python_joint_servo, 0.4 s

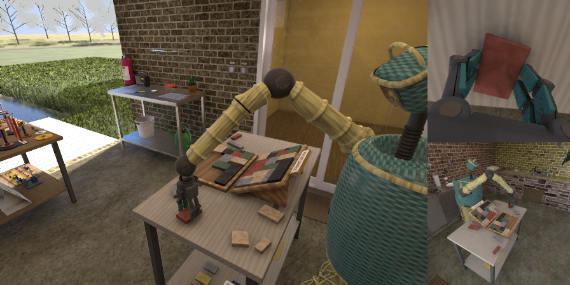R joints 131 -15 32 87 -21 -46 -34, 729 193 38, 0 0 -100, -99 15 0, 65. Torso joints 566. Base. Camera 192 806 756, 49 -76 -43, -84 -54 -1
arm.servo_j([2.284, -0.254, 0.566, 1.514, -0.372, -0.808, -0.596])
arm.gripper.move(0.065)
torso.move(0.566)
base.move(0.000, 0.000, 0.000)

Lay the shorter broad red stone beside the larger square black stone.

arm.servo_j([2.350, -0.210, 0.556, 1.528, -0.335, -0.858, -0.555])
arm.gripper.move(0.055)
